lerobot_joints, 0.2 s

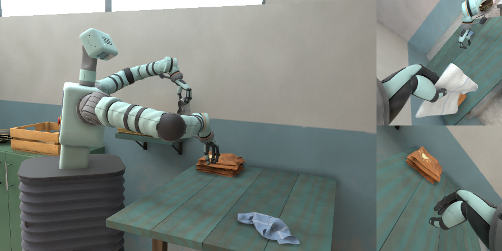R joints 64 69 -60 111 80 -63 51, 520 -196 938, 0 0 -100, 88 48 0, 17, tips 13 25 105, 18 54 105, 3 54 105. L joints 100 69 -66 102 124 -80 36, 507 131 1154, -3 4 -100, -69 72 5, 0, tips 13 -33 103, 18 -46 104, 4 -46 104. Torso joints 249. Base. Camera -61 -1502 1324, 34 93 -16, 94 -34 3
{"right_j1.pos": 64.0, "right_j2.pos": 69.0, "right_j3.pos": -60.3, "right_j4.pos": 111.5, "right_j5.pos": 79.8, "right_j6.pos": -62.5, "right_j7.pos": 50.6, "right_grip.pos": 21, "right_thumb_x.pos": 13.0, "right_thumb_y.pos": 24.7, "right_thumb_z.pos": 104.6, "right_index_x.pos": 17.6, "right_index_y.pos": 54.2, "right_index_z.pos": 105.4, "right_middle_x.pos": 3.5, "right_middle_y.pos": 54.2, "right_middle_z.pos": 105.3, "left_j1.pos": 100.4, "left_j2.pos": 68.7, "left_j3.pos": -66.0, "left_j4.pos": 102.4, "left_j5.pos": 123.9, "left_j6.pos": -80.3, "left_j7.pos": 35.7, "left_grip.pos": 0, "left_thumb_x.pos": 13.3, "left_thumb_y.pos": -33.5, "left_thumb_z.pos": 102.9, "left_index_x.pos": 17.9, "left_index_y.pos": -46.0, "left_index_z.pos": 104.4, "left_middle_x.pos": 3.6, "left_middle_y.pos": -46.5, "left_middle_z.pos": 104.5, "t1.pos": 249.2, "forward.pos": 0.0, "left.pos": 0.0, "turn_left.pos": 0.0}

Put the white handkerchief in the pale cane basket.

{"right_j1.pos": 64.0, "right_j2.pos": 69.0, "right_j3.pos": -60.3, "right_j4.pos": 111.5, "right_j5.pos": 79.8, "right_j6.pos": -62.6, "right_j7.pos": 50.7, "right_grip.pos": 21, "right_thumb_x.pos": 13.0, "right_thumb_y.pos": 24.5, "right_thumb_z.pos": 104.6, "right_index_x.pos": 17.6, "right_index_y.pos": 54.2, "right_index_z.pos": 105.3, "right_middle_x.pos": 3.5, "right_middle_y.pos": 54.2, "right_middle_z.pos": 105.3, "left_j1.pos": 98.7, "left_j2.pos": 72.6, "left_j3.pos": -64.8, "left_j4.pos": 102.3, "left_j5.pos": 126.3, "left_j6.pos": -81.1, "left_j7.pos": 32.3, "left_grip.pos": 0, "left_thumb_x.pos": 13.3, "left_thumb_y.pos": -38.2, "left_thumb_z.pos": 101.4, "left_index_x.pos": 17.6, "left_index_y.pos": -42.9, "left_index_z.pos": 103.1, "left_middle_x.pos": 3.7, "left_middle_y.pos": -45.5, "left_middle_z.pos": 103.3, "t1.pos": 249.2, "forward.pos": 0.0, "left.pos": 0.0, "turn_left.pos": 0.0}
